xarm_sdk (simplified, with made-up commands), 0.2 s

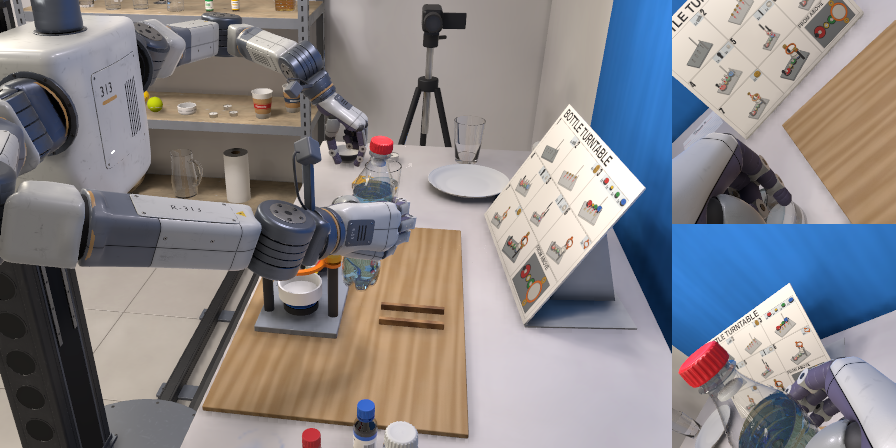R 562 -162 280, -9 97 -23, 99 6 -12, 50, tips 13 15 124, 20 79 125, 4 80 126, -12 80 122, -28 76 109. L 470 308 152, 0 0 -100, -99 14 0, 14, tips 15 -26 124, 15 -68 126, 6 -43 74, -9 -40 66, -21 -39 59. Camera 632 -1004 689, -13 88 -46, 99 14 0
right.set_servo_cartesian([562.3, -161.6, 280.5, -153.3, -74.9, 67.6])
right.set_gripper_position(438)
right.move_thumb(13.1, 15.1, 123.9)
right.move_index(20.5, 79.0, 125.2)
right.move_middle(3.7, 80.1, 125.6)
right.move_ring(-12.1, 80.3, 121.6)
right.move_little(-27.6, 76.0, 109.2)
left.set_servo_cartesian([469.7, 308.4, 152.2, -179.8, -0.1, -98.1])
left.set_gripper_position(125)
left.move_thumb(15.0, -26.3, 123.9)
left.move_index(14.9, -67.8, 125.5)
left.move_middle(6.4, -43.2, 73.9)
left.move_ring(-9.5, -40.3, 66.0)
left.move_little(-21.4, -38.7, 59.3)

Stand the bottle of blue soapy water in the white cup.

right.set_servo_cartesian([518.1, -129.0, 298.1, -164.6, -74.1, 79.5])
right.set_gripper_position(309)
right.move_thumb(17.7, 46.2, 116.4)
right.move_index(20.7, 61.9, 122.1)
right.move_middle(3.9, 69.7, 123.2)
right.move_ring(-12.2, 76.3, 120.9)
right.move_little(-27.6, 75.8, 109.2)
left.set_servo_cartesian([469.9, 308.2, 152.1, -179.8, 0.0, -98.1])
left.set_gripper_position(128)
left.move_thumb(15.1, -27.0, 123.9)
left.move_index(14.7, -67.5, 125.5)
left.move_middle(6.3, -43.4, 73.3)
left.move_ring(-9.5, -40.1, 65.7)
left.move_little(-21.3, -38.7, 59.4)
